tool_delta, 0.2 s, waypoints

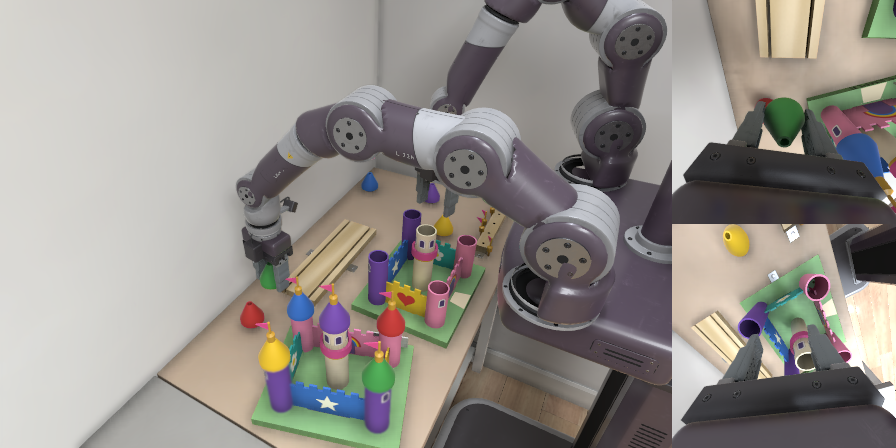R 200 579 858, -1 100 0, 66 0 -75, 64. L -157 668 726, 0 100 -1, 76 -1 -65, 52. Base. Camera 784, -2 59 81, 100 3 0

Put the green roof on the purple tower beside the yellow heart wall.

R543479522501501512500 L550508482500501500495 B500500500
